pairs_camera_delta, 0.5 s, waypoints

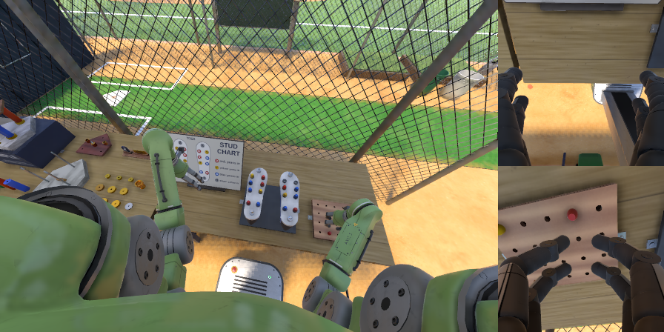R 405 272 789, 4 45 89, -94 -27 18, 24, tips 19 -20 146, 18 20 147, -18 20 146, -18 -20 146. L -281 69 718, 0 57 82, 98 15 -10, 126, tips 18 74 147, 18 -74 147, -18 -74 147, -18 74 147. Base. Camera 917, 0 -57 -82

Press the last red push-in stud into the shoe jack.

R: position x=+10 y=+34 z=+31 rotation rx=+0.0 ry=+0.4 rz=-0.2 grip=-1 thumb thumb_x=+0 thumb_y=+0 thumb_z=+0 index index_x=+0 index_y=+0 index_z=+0 middle middle_x=+0 middle_y=+0 middle_z=+0 ring ring_x=+0 ring_y=+0 ring_z=+0 | L: position x=+0 y=+0 z=+1 | base forward=+0 left=+0 turn_left=+0.0
